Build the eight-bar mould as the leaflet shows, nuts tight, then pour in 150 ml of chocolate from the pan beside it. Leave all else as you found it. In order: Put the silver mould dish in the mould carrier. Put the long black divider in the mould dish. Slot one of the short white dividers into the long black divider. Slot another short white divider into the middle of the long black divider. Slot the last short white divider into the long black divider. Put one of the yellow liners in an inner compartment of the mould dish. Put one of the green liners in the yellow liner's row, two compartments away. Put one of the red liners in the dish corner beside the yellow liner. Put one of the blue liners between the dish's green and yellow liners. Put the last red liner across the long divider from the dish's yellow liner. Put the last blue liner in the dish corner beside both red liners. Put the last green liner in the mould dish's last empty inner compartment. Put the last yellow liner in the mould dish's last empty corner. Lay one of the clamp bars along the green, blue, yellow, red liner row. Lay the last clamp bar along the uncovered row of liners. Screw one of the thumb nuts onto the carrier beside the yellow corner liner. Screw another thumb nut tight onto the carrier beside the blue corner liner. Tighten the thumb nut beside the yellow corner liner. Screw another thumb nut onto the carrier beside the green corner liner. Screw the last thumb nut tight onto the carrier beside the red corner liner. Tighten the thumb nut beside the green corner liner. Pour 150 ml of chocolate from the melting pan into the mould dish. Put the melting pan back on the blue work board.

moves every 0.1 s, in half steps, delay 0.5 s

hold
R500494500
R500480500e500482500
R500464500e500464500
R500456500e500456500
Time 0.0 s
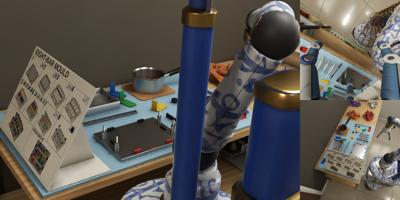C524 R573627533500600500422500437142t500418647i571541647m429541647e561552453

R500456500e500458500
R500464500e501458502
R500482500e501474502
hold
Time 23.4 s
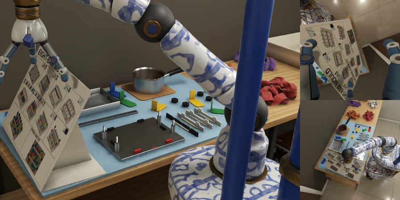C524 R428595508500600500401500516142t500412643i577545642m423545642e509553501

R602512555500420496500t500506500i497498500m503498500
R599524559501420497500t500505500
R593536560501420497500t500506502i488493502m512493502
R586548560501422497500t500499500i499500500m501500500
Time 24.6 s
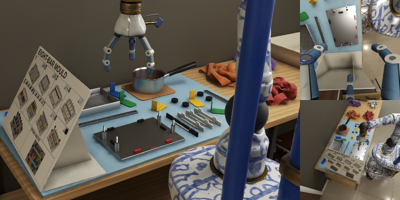C524 R489605540500600499510499400120t500432647i559534647m442534647e560533502

R506576506501496502500
R504558503
R500536500
R500514500
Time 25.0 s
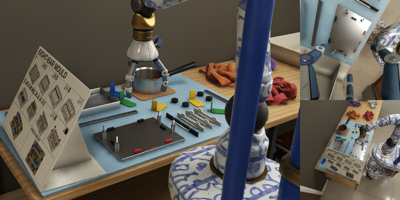C524 R496626546501600499554499416119t500432647i558533647m442533647e557533504

R500502500
hold
hold
hold
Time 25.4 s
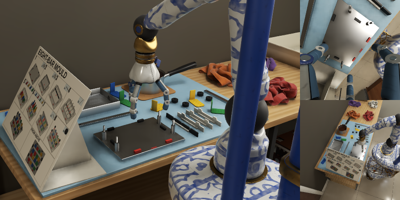C524 R497641547501600500557499418120t500432647i559534647m441534647e552534507

R493482508
R483466519502500499500
R465466540503500498500
R447474562504500500500e450512521
R436484577504498500500
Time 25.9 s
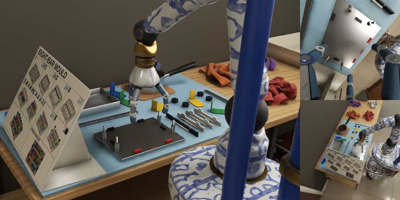C524 R497642547500600500557500418120t500432647i559534647m441534647e552534507

R431492582507498501500
R432500586509500500500
R429506586509498500500
R429510586507498501500
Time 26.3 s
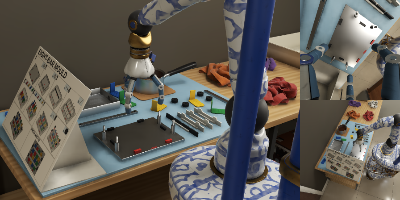C524 R490635556501600502557501418120t500432647i559534647m441534647e546535510

R429514586508498502500
R429520586508500502500e431562548
R431524585510500501500
R433530581510498501500
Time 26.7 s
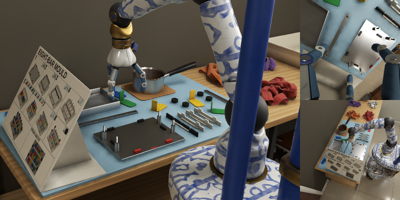C524 R475635575502600506559504419120t500432647i559534647m441534647e530543520

R437536576507498501500
R451544560505500502500
R466548542505500502500
R483540523
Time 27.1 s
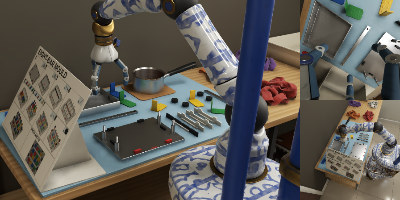C524 R459639593502599511559507420120t500432647i559534647m441534647e515557531

R494532510
R499518503
hold
hold
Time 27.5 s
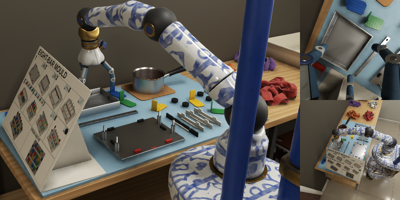C524 R449648606503599514560510421120t500432647i559534647m441534647e506574542

hold
hold
R498514501497500502500
R497528502492502502500
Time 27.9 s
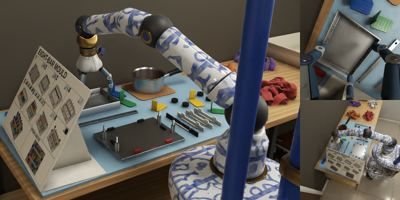C524 R448652608502599515560511421120t500432647i559534647m441534647e505577543

R497538504489504501500
R499540503487504501500
R499538503
R498532501496500500500
R499524498
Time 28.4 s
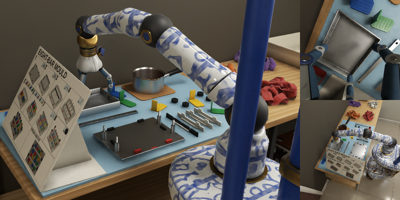C524 R448654608502599513560510420120t500432647i559534647m441534647e505579545

R500520500498500501500
R500514500
R501508502
R500506500
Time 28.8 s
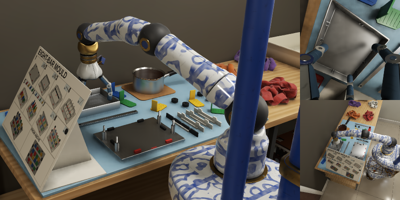C524 R447663608502600506558504419120t500432647i559534647m441534647e504586549

hold
hold
R500502500t500498500i502501500m499501501
R500498500t500493500i506504500m494504501
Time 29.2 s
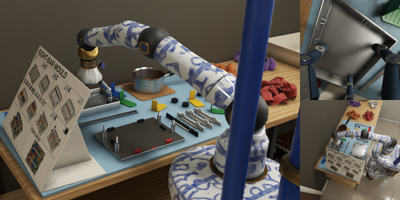C524 R447666608501600505558503419120t500432647i559534647m441534646e504587550

Rt500488500i511507500m488508500
R497500499t500487498i514508497m482511495
Rt500486495i515509494m479512490
Rt500485492i515509490m482510488
Rt500482490i512507491m490505492
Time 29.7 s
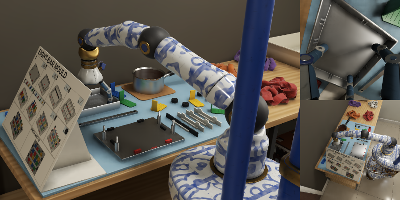C524 R447666608501600504558503418122t500431647i560534647m440534647e504587550

R500498500t500481488m491507491
R500494500t500480487i507505494m491509490
R500488500t500479486i508507493m490511489
R502474499t500478486i509509493m489512489
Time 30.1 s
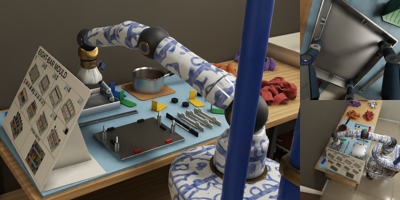C524 R447666608501600505558503419142t500417645i575544643m421545642e504587550

R506458494i510510492m487513489
R521440477t500480488i511512491m486514488
R540428452497500499500t500487494i504507497m495508496e525408454
R556432432496502497500t500493498i498502501m502504501e542394449
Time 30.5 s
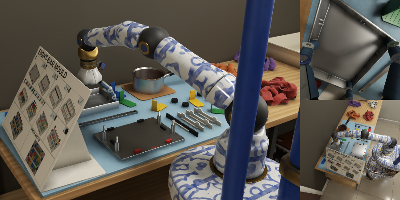C524 R447666608502600505558503419142t500412640i580543640m420542640e504587549

R566444422495500496500t500497500i493500503m507500503e557396450
R574454415495500496500i497502501m503502502
R574468411494500497500t500495498i507505495m493505496
R575474412493500495500i510506494m490506494
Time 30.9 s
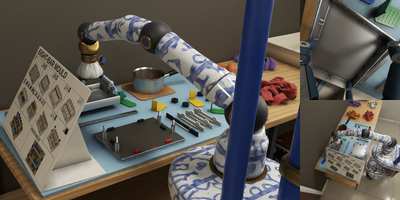C524 R450657604501600505558503419142t500410639i580543640m420542639e507574544

R576476411494500494500
R576480411494500494500
R576484411492500493500
R574492411492500493500
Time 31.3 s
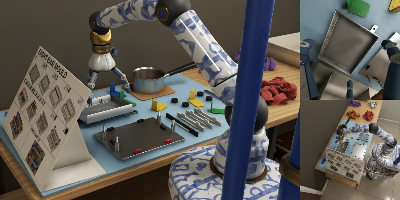C524 R464645587503600502558501418142t500407638i576544642m424544641e521553532

R571500414
R563516428495500496500
R548530446495500496500
R525534470495500496500
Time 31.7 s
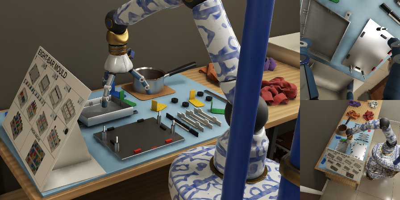C524 R481640568505600499557497418142t500401636i586549636m414549636e535540519

R509532488
R503520496
hold
hold
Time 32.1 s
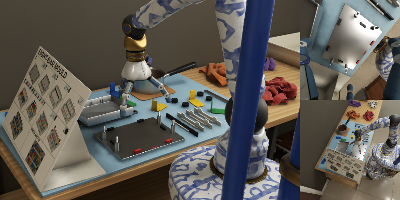C524 R495642550507600496557493418142t500401636i586550636m414549635e546536511

hold
hold
R495482507500506500500t500508505i493496505m505497504
R486468517502518499500t500513509i489493509m510494508
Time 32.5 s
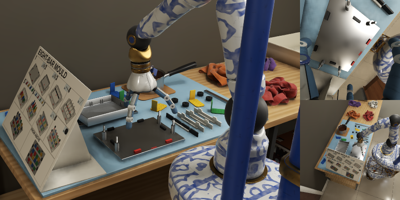C524 R497647548509599495557491419142t500401636i586550636m414549635e545536512

R476466527503544498500t500513509i488493509m510494509
R466470537505572497500t500511506i489494507m510494507
R459476546508588498500t500510503i488493504m511494505e463512512
R456484552508592498500t500508502i489494502m513493503
R454488553508594498500i490494501
